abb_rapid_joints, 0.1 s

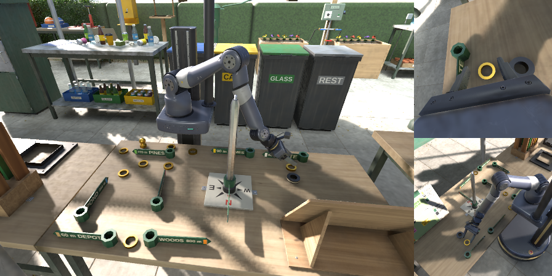R joints -63 70 79 117 29 37, 256 597 61, -10 76 -64, 99 12 -1, 65. Torso joints 439. Base. Camera 1164 308 729, -84 -11 -54, -13 99 0
MoveAbsJ [-63.0,69.7,79.4,116.8,29.0,37.2], vmax, fine, tool0;
g_MoveTo 64.9;
Set_torso [438.9];
Set_base [0.0,0.0,0.0];

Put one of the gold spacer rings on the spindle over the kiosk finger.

MoveAbsJ [-63.3,74.4,75.6,118.2,29.1,35.4], vmax, fine, tool0;
Set_base [0.0,-0.1,0.0];
